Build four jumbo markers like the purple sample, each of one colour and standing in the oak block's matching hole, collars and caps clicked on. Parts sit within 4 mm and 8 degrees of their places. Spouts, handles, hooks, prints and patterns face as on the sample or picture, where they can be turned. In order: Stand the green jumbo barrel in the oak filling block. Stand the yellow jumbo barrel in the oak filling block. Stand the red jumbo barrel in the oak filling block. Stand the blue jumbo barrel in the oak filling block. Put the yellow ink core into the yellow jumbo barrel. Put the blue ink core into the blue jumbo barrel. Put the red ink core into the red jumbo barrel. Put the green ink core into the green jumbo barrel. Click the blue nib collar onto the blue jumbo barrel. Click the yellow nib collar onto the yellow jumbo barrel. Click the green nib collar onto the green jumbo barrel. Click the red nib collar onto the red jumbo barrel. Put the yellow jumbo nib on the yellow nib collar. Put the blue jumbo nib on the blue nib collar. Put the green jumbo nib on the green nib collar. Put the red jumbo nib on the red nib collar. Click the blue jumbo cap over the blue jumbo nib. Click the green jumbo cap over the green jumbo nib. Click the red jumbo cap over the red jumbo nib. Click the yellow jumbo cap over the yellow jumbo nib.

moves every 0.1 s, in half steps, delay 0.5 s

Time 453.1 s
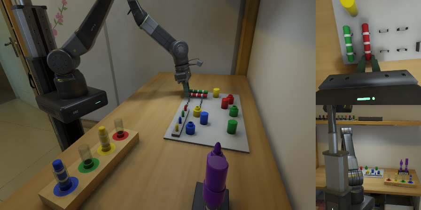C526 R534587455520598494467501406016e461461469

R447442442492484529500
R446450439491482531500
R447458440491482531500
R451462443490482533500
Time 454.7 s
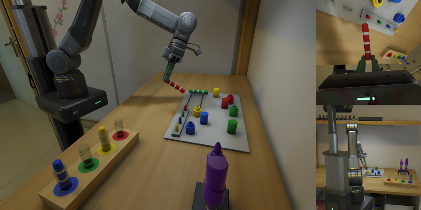C526 R503554418459586470518475405016e452452457

R456474445491482531500
R457474444491482531500
R456474441491482531500
R452474440491482531500
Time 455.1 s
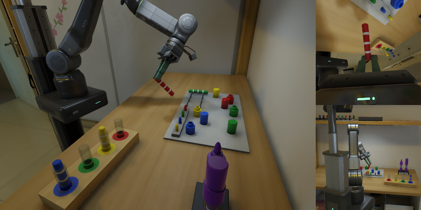C526 R494548407446572457537476411016e453453454

R451476437491482531500
R450476433492482529500
R447476429492482529500
R446482427492482527500
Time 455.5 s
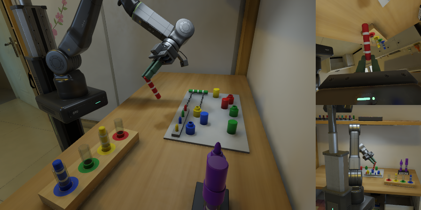C526 R485542395438556445554480418016e453454451

R449490430493484525500
R461502449494490517500
R477512470497494509500
R488514487498496506500
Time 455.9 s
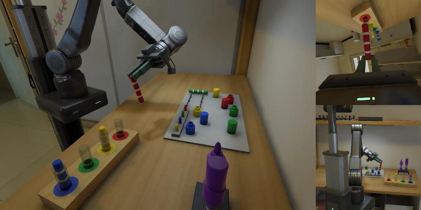C526 R475537381435537433568489428016e451453445

R495512496
R497508501
R499506502
hold
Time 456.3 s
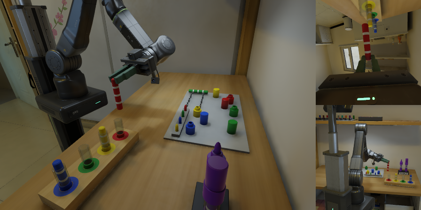C526 R465535367438522425577499436016e449453437

R497502501
hold
hold
hold
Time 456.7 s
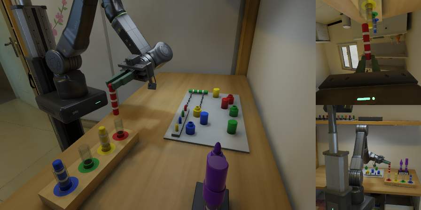C526 R464538365438520424578500437016e450455435

R498508499501500498500
R498520499
R498528499
R498532499
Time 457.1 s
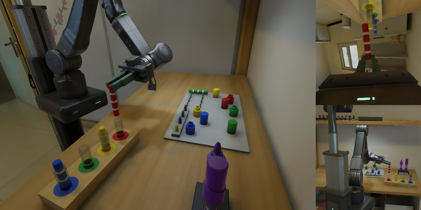C526 R464539365438520424578500437016e451455435

R497544501
R499556502
R500562500
R498562499
R497552501
